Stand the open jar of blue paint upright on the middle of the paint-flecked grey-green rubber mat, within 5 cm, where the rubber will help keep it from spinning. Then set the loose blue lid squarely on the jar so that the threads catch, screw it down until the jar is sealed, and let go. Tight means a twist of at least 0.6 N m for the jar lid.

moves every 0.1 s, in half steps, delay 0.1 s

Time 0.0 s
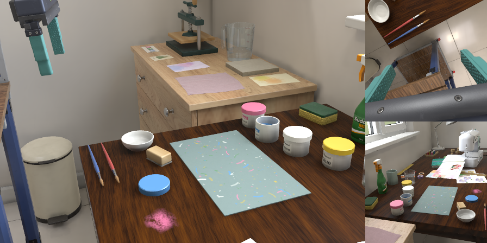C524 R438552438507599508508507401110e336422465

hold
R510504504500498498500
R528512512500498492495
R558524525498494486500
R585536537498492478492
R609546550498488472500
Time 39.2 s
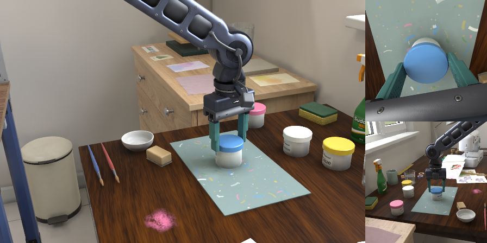C524 R524611461500600501415501447068e419488438

R490506494
R490508496
R492508498
R494506502
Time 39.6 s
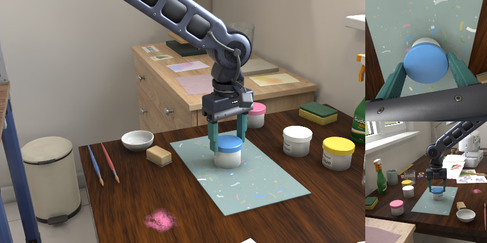C524 R524611461501600500415501447068e419487438

R492506502
R492508504
R494508506
R494506508
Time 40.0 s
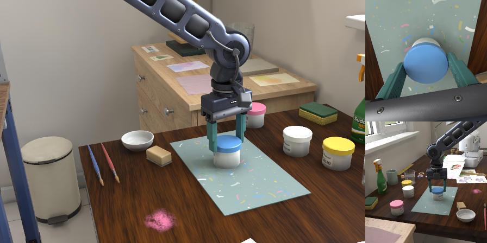C524 R523611461501600500415501447068e419486438

R494508508
R496508510
R496508510
R498508512
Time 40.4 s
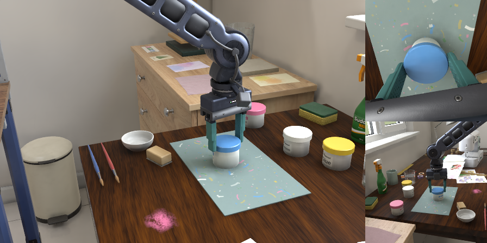C524 R523611461500600499415500447068e419486438

R500506510
hold
R502508510
R504506506
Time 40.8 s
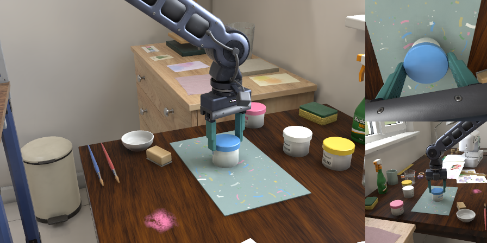C524 R523611462500600500415500447068e419487439

hold
R506506504
R506506502
R508506500
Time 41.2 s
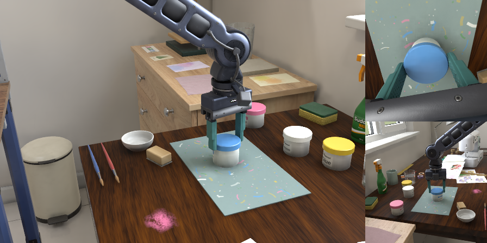C524 R523611463500600500415500447068e419487439

R508506496
R506506494
R504506494
R504506490
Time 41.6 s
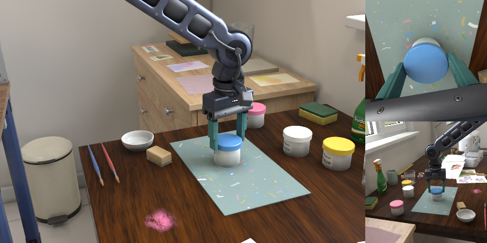C524 R524611463499600500415500447068e419488439

R500506490
R496506490
hold
R496506496498502500500
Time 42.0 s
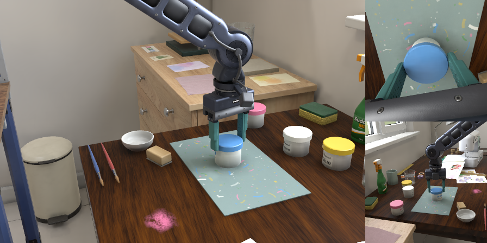C524 R524611462500600501415500447068e419488438

R496506498498504500500
R494506498498500502500
R494506498500496502500
R494506498500494502500
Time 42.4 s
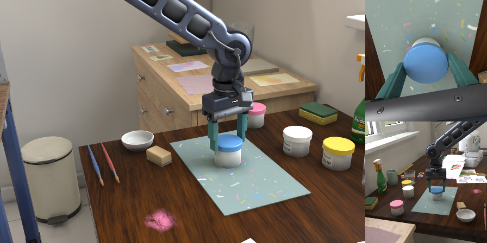C524 R524611462501600500415501448068e419487438

R496508500
R496506500498502502500
R496506500498506502500
hold
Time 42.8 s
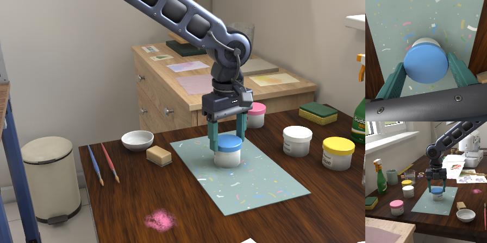C524 R524611462500600500416501446068e419487438

R496508502500498502500
R496506502500494502500
hold
R498506502500500500500
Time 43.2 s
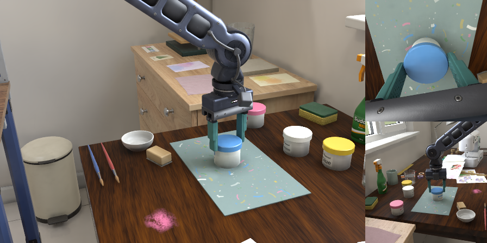C524 R524611462500600500415500447068e419487438

R498508502500506500500
hold
R498506500500500500500
R498506500500494500500
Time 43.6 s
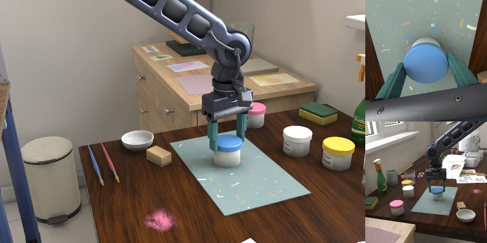C524 R524611462500600500415500448068e419487438

hold
R498506500500500500500
R498506500500506500500
R496506500
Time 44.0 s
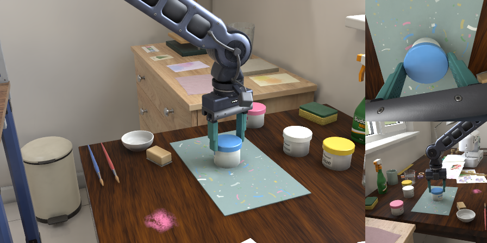C524 R524611462500600500416500446068e419487438

R496506500500500500500
R496506500500494500500
R496506502
R498508504500498502500
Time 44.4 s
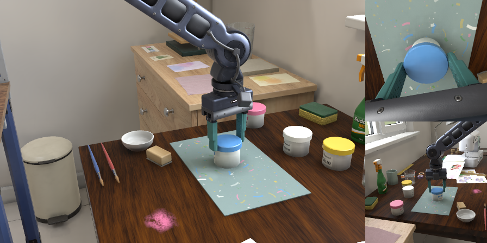C524 R524611462501600500415501447068e419487438

R498506502500504502500
R498506502500506502500
R498506504500504500500
R498506504500496500500
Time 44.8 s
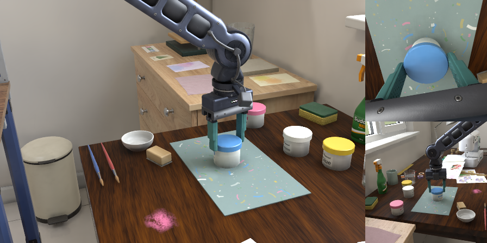C524 R524611462500600500415500447068e419487438

R500506504500494500500
R502506502
R502506502500502500500
R500506500500506500500
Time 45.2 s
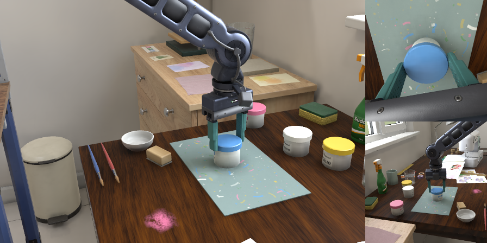C524 R524611462500600500416500446068e419487438

hold
R502506498500498500500
R502506496500494500500
R500506496
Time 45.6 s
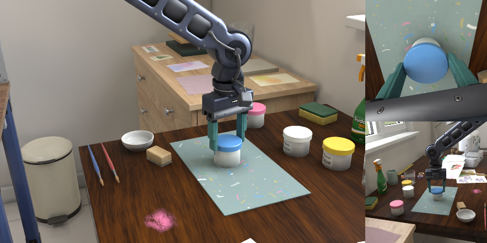C524 R524611462500600500415500448068e419488438

R498506496500500500500
R498506498500506500500
R496506496
R496506496500500500500
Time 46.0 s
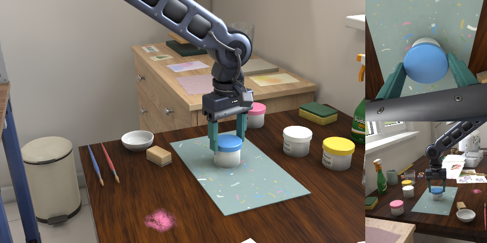C524 R524611462500600500416500447068e419488438

R496506498500494500500
R494506500
R494506500498500502500
R494506500498506502500
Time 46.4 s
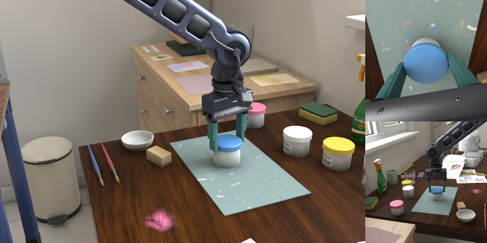C524 R523611462500600500416501446068e419487437

R496508500
R498506502500502502500
R498506506500496502500
R498506506500494500500
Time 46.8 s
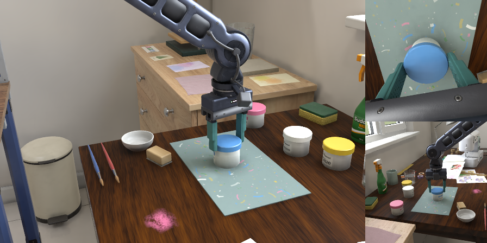C524 R523611462500600500415500448068e419487438

R500508506500496500500
R500506506502502500500
R502506506502506500500
R502506506502504500500
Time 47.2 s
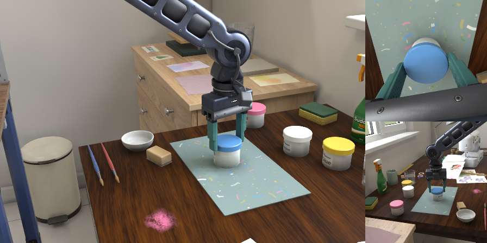C524 R523611462500600499416500446068e419487438

R504506508500498500500
R504506506500494500500
R506506504
R504506500502502500500
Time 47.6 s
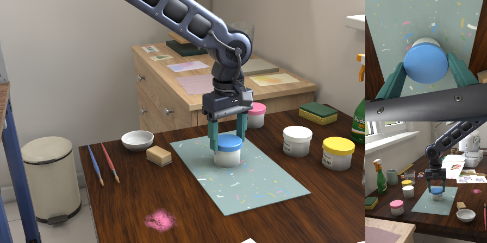C524 R524611462500600499415499447068e419488438

R502506498502506500500
R500506498
R500506494500500498500
R500506492500494498500
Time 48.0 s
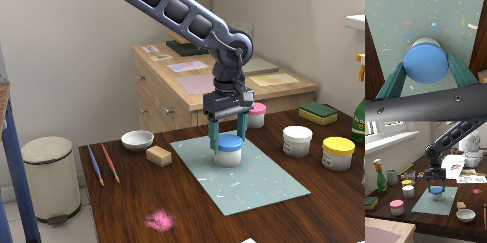C524 R524611462499600500415500448068e420488438

hold
R498506490498500500500
R496506490498506500500
hold
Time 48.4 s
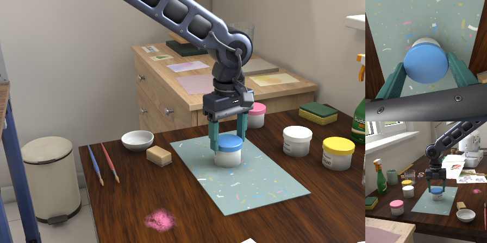C524 R524611462500600501416500446068e419488437

R494506492500500500500
R494506496500494500500
R492506498
R494508500498498502500
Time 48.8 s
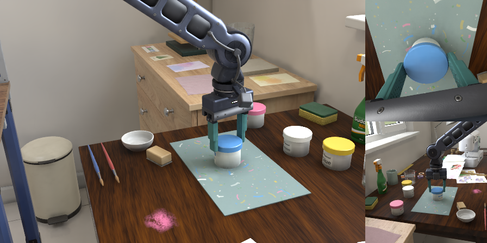C524 R524611461501600501415501447068e419487437

R494508500498504502500
hold
R494506500500504502500
hold
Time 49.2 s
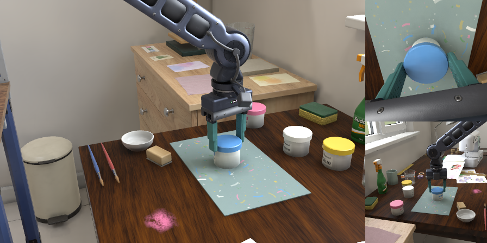C524 R523611461501600500415501447068e419487437

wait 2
R496508500
R496512500500498502500
R496518500500500502500
R496524500500510502500
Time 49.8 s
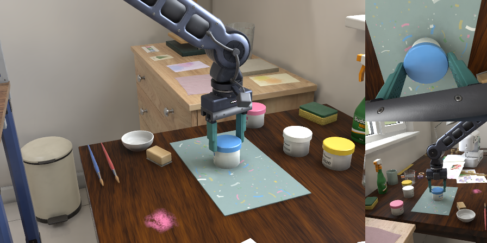C524 R523611461501600500415501447068e419487437

R496530500500524502500
R494536500500550500500
R494540500500576500500
R494542500500592500500
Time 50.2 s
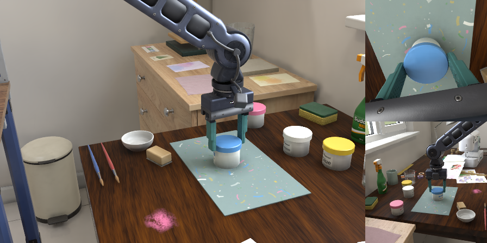C524 R523611461500600500408500461068e419487438

R494544500500602500500
R494544500500604500500
R494544500500604500500
R494544500500604500500
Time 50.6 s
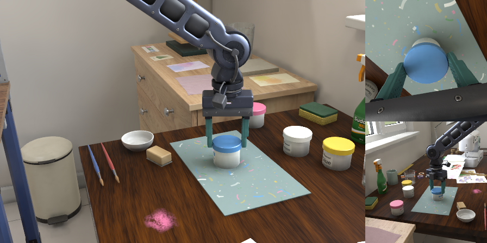C524 R523611461500600500401500514068e419486444

R496546500500604500500
R496546500500604500500
R496546500500604500500
R496544500500606500500
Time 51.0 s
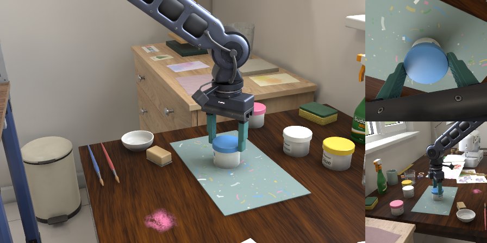C524 R523611461500600500423500564068e418486451

R496544500500606500500
R496546500500606500500
R496546500500604502500
R496544500500604502500
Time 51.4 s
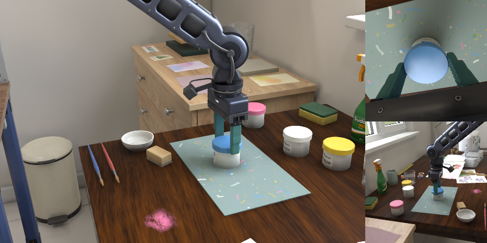C524 R523611461501600500470500595068e418485457

R496544500500604502500
R494544500500604502500
R494546500500606502500
R494546500500606502500
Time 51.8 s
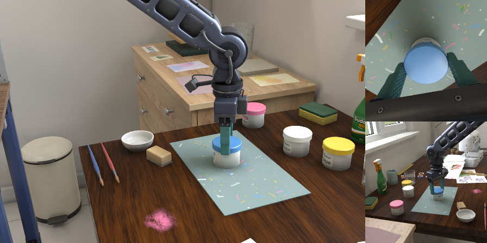C524 R523612461501600500526500597068e417486464

R496544500500606502500
R494544500500604502500
R494546500500604502500
R494544500500604500500
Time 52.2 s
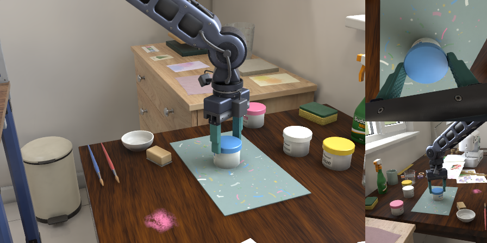C524 R523612461500600500574500568068e417488471

R494544500500604500500
R494544500500606500500
R494546500502606500500
R494546500502604500500
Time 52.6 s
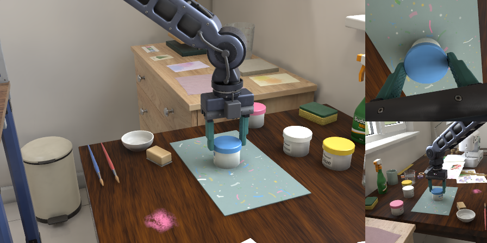C524 R523612461500600499598500518068e416490477

R494544500502602500500
R494544500500600502500
R494544500500594502500
R494544500500582502500
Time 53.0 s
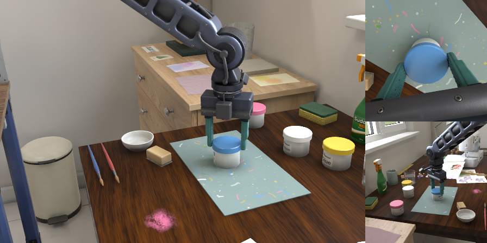C524 R523612461500600500593500464068e416492482

R494546500500568502500
R494546500500556502500
R494544500500550500500
R494544500500548500500
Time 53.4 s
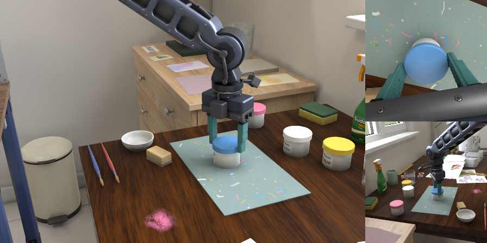C524 R523612461500600500575500434068e416494486

R494544500500544502500
R502502500500492500500
hold
hold
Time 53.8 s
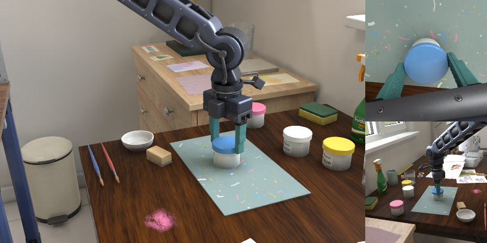C524 R523612461501600500566499425068e416495488

hold
hold
R500500500500500500500
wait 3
R500500500500502500516
hold
hold
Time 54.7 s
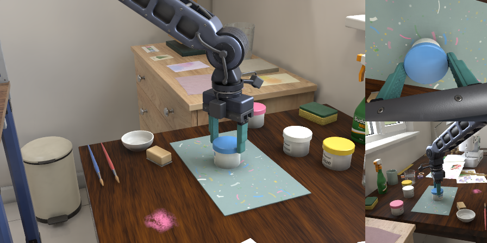C524 R524612461501600500571499430068e416494487

R500500500500500500500
hold
hold
R500496500
R500484500500498500500
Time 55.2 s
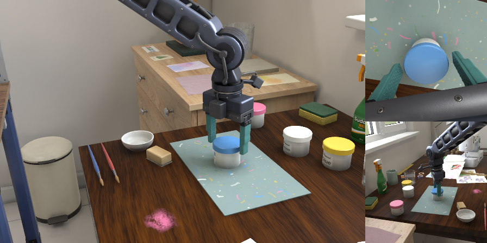C524 R524612461501600500571499430084e416494487

R498468500500498500503
R494440500500498496500
R488418500500498490514
R476406498502500480500
